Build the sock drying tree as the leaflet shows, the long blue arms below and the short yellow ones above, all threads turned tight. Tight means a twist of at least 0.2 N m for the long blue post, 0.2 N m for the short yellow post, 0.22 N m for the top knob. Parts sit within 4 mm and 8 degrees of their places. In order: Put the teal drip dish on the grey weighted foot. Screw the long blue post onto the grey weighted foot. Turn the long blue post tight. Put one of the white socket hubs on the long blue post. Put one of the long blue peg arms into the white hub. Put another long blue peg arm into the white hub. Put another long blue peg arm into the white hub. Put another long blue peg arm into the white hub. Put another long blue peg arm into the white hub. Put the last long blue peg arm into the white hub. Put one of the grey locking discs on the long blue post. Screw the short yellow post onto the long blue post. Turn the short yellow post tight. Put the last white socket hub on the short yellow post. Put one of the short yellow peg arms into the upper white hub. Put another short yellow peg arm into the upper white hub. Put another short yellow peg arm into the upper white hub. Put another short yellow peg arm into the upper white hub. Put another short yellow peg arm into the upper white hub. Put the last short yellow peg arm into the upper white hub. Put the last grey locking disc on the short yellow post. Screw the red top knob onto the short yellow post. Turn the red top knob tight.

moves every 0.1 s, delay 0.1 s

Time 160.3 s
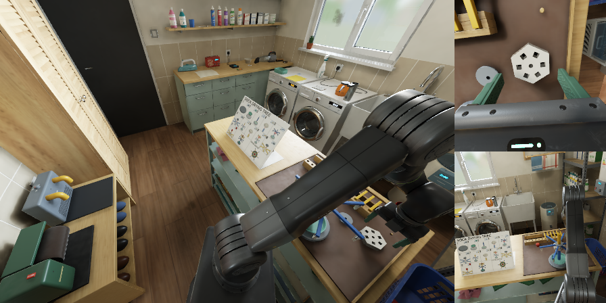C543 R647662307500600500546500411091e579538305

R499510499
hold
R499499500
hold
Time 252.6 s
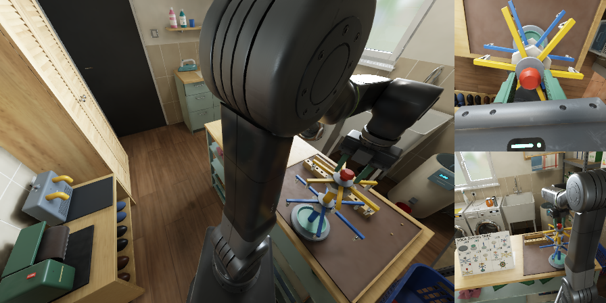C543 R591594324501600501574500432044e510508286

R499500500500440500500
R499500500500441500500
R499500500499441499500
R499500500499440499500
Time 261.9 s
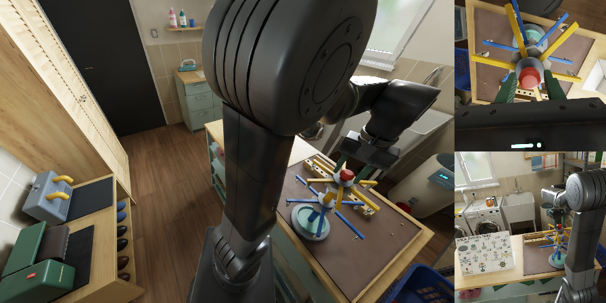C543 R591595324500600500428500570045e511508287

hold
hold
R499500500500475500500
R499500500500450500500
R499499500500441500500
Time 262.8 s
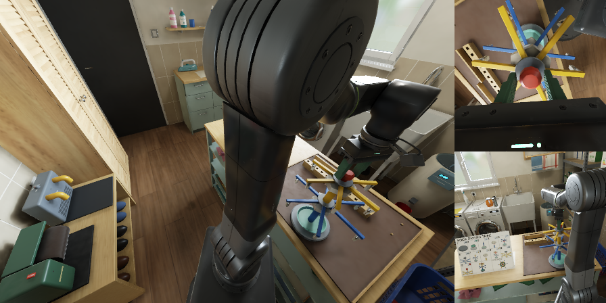C543 R591595324500600500404500473045e511508287

R499500500501441500500
R499499500500441500500
R499499500500440499500
R500500500500440499500
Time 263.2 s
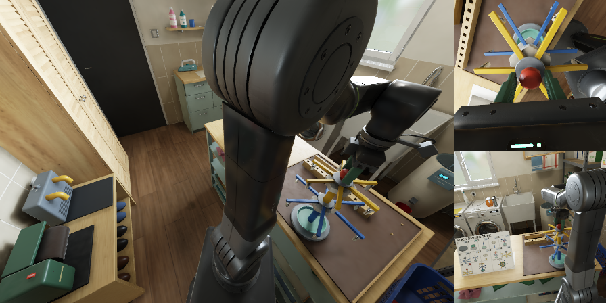C543 R591595324500600500460500408045e511508287

R499500500500441500500
R499500500500441500500
R500500500500440500500
R499500500500440500500
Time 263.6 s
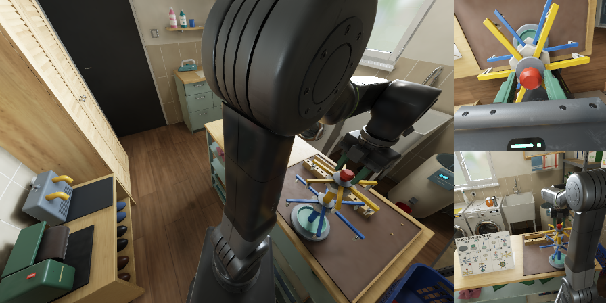C543 R591595324500600501548501412045e511508286

R499499501500441499500
R499499500500441499500
R499500500500441500500
R500500500500441500500
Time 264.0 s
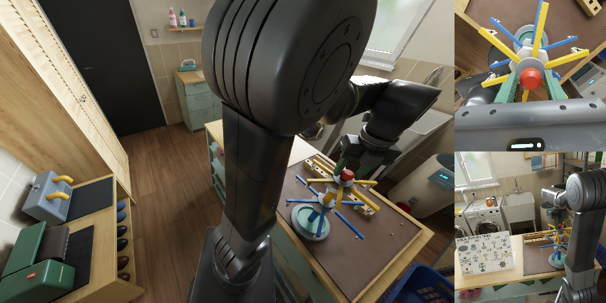C543 R591595324500600501598500483045e511508286

R500500500500440499500
R499499500500440499500
R499499500500445499485
R499500500500466500500
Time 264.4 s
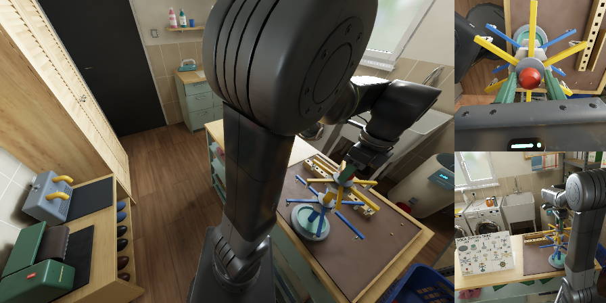C543 R591595324500600500575500567045e511508287

R499500500500488500500
hold
hold
hold
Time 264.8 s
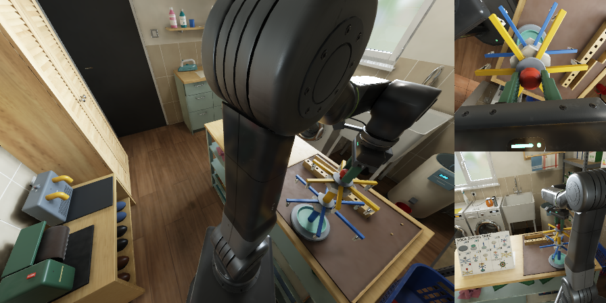C543 R591595324500600500551500586035e511508287

R500499501500504500493
R500500501500525500504
R500500501500547500500
R500500501500558500500
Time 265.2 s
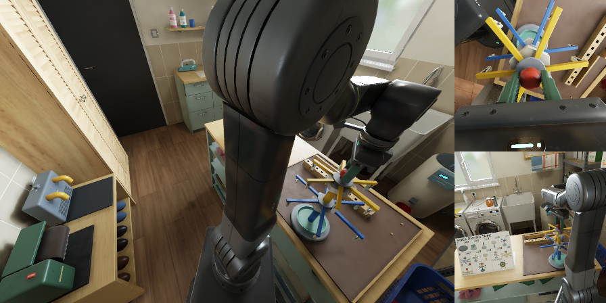C543 R591595324500600500564500577035e511508287

R499500501500560500500
R499500501500560500500
R499500501500560500500
R499500501500560500500
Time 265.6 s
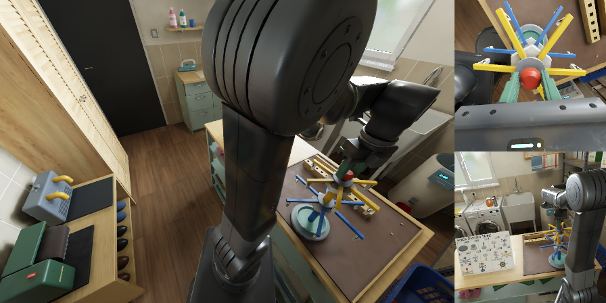C543 R591595324500600500600500500035e511508287

R499500501500560501500
R499500501500559501500
R499500501500559500500
R499500501501560500500
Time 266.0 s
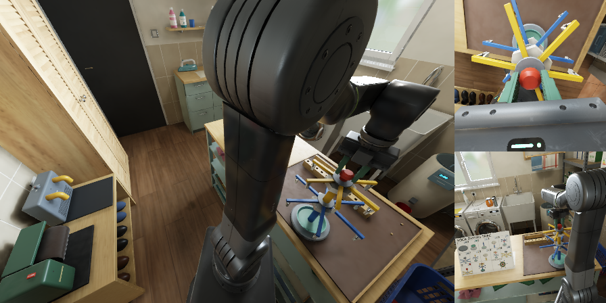C543 R591595324500600500562500421035e511508287

R499500501501560500500
R499500501500560500500
R499500501500559500500
R499500501501559500500
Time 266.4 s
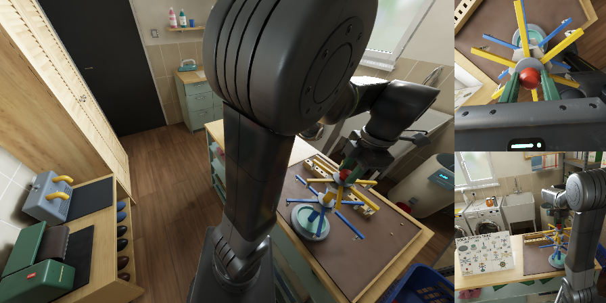C543 R591595324500600500476500403035e511508287

R499500501501560500500
R499500501500560500500
R499500501500559500500
R499500501500559500500
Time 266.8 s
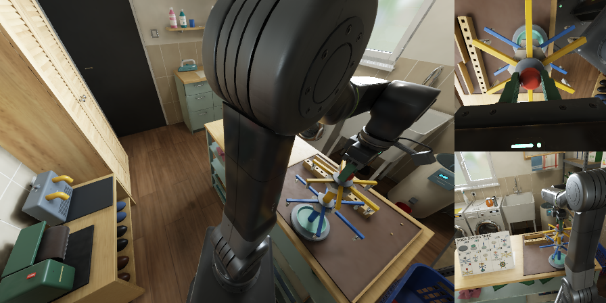C543 R591595324500600500409500458035e511508287

R499500501500560500500
R499500501500560500500
R499500501500555500510
R500500501500535500500
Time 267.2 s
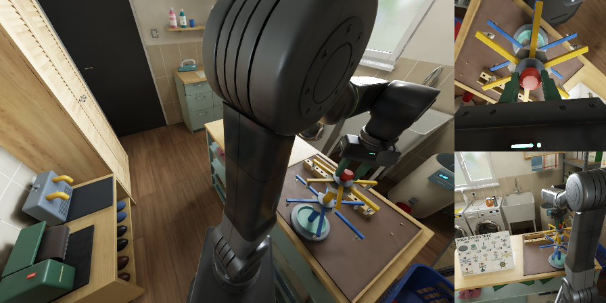C543 R591595324500600500411500545035e511508287

hold
hold
R499499500
hold
hold
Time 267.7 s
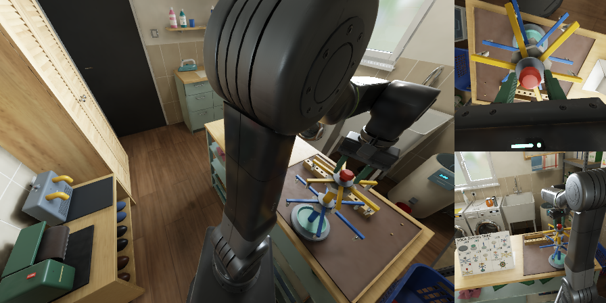C543 R591595324500600500428500570045e511508287

hold
R499500500500475500500
R499500500500450500500
R499500500500442500500
R499500500501441500500
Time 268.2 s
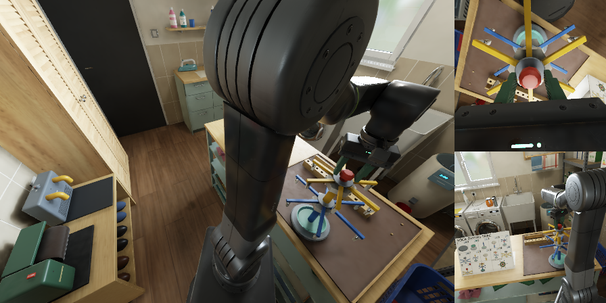C543 R591595324500600500408500539045e511508287

R499499500501440500500
R499499500500441499500
R499500500500441499500
R499500500500440500500
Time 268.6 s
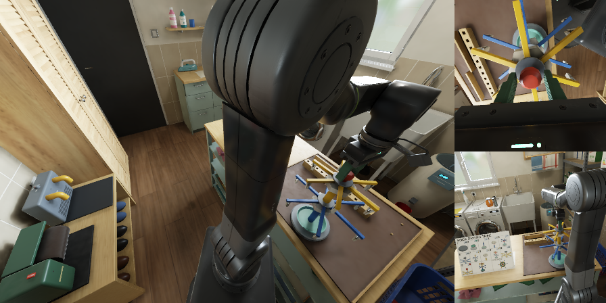C543 R591595324500600500412501453045e511508286

R500500500500440500500
R500500500500441500500
R499500500500441500500
R499499500500441500500
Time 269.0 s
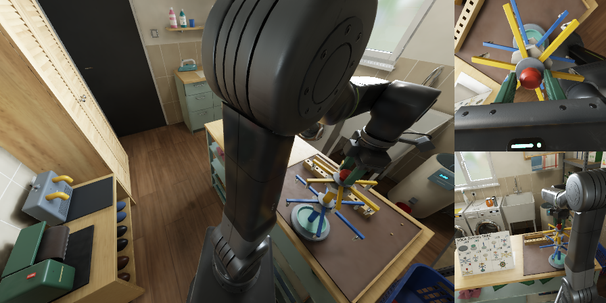C543 R591595324500600501482501402045e511508287

R499499500500441499500
R499500500500440499500
R499500500499440500500
R499500501499441500500
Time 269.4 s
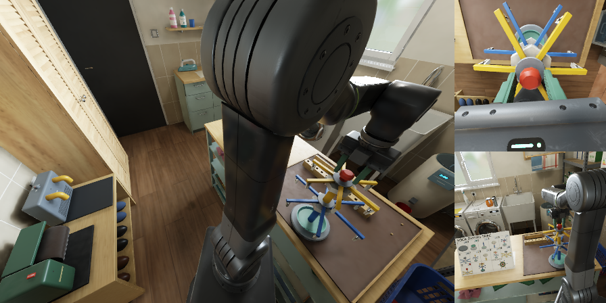C543 R591595324500600501566500425045e511508286

R500500501500441500500
R499499500500440500500
R499499500500440500500
R499500500500441499500
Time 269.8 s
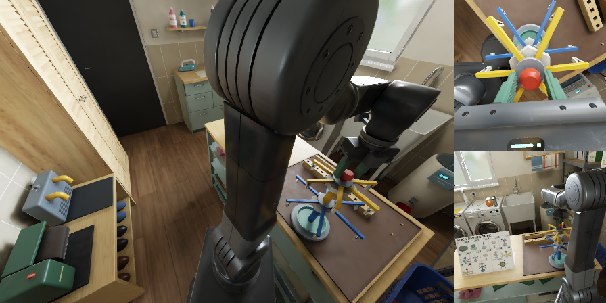C543 R591595324500600500600500505045e511508287

R499500500500441499500
R499499500500445500485
R500500500500466500500
R500500500500488500500
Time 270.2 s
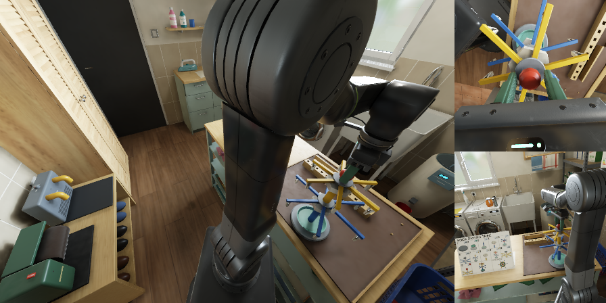C543 R591595324500600500560500580045e511508287

hold
hold
hold
hold
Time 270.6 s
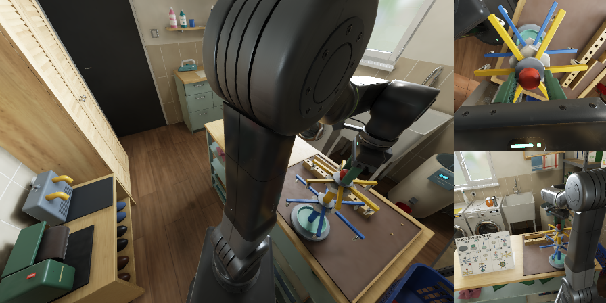C543 R591595324500600500551500586045e511508287

hold
R500500501500504500500
R500500501500525500493
R499500501500547500500
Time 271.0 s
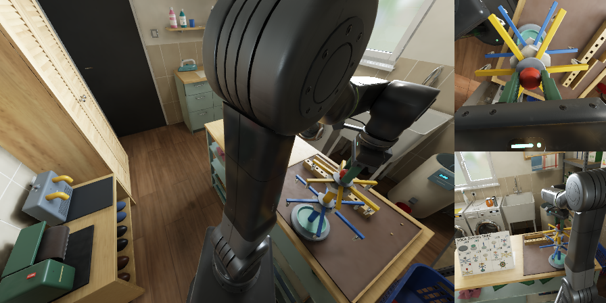C543 R591595324500600500553500585035e511508287

R499500501500558500504
R500500501500560500500
R500500501500559500500
R499500501500559500500
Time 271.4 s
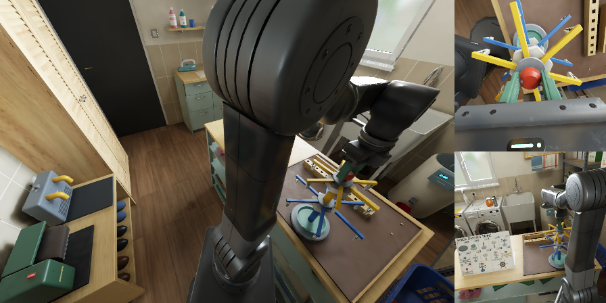C543 R591595324500600500598500522035e511508287

R499500501500560500500
R499500501500560500500
R499500501500559500500
R499500501500559500500
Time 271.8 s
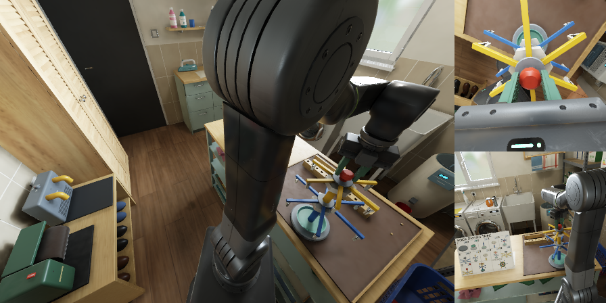C543 R591595324500600500578500437035e511508287

R499500501500560500500
R499500501500560500500
R499500501500560500500
R499500501500559500500
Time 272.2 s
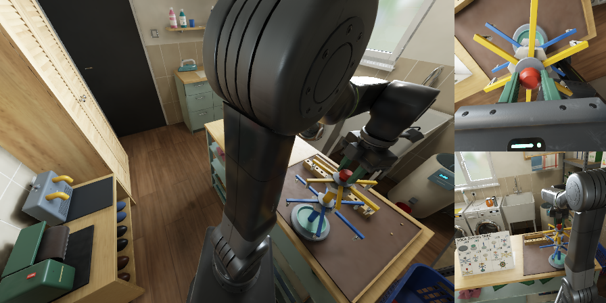C543 R591595324500600500499500400035e511508287

R499500501500559500500
R499500501500560500500
R499500501500560500500
R499500501500559500500
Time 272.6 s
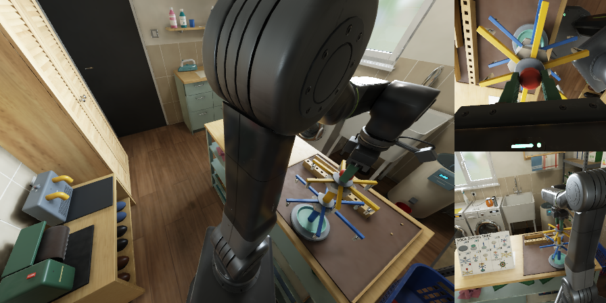C543 R591595324500600500421500439035e511508287

R499500501500559500500
R499500501500558500500
R499500501500547500500
R499500501500536500500
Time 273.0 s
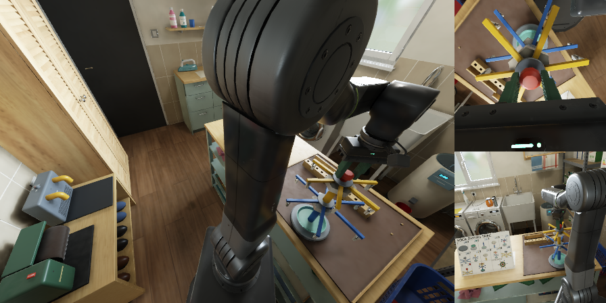C543 R591595324500600500403500523035e511508287

R500500501500531500500
R500500501500528500500
R499500500500518500500
hold
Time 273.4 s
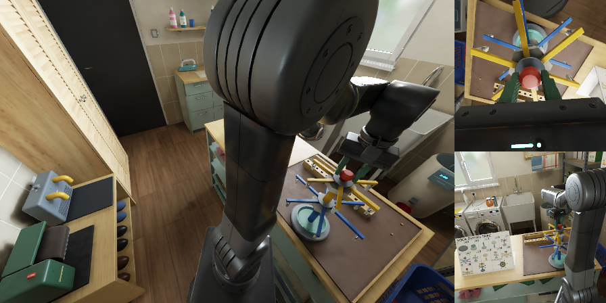C543 R591595324500600500424500565035e511508287

hold
R499500500500501500511
hold
hold
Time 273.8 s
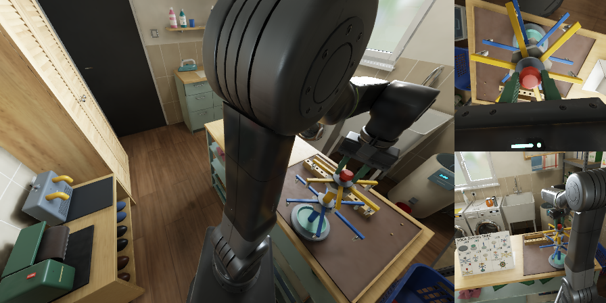C543 R591595324500600500428500569035e511508287

hold
R499497500
R499485500
R498473500500497500500
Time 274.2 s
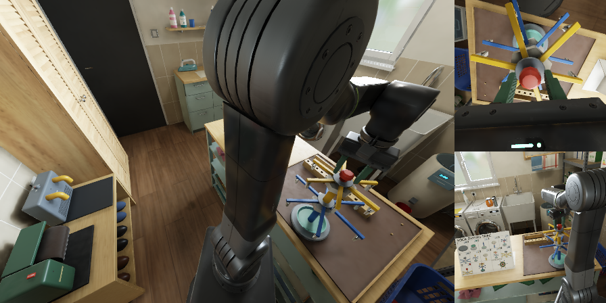C543 R591595324500600500428500570046e511508287

R492466496500483500500
R486464492500469500540
R481466488500461500540
R479470487500460500540
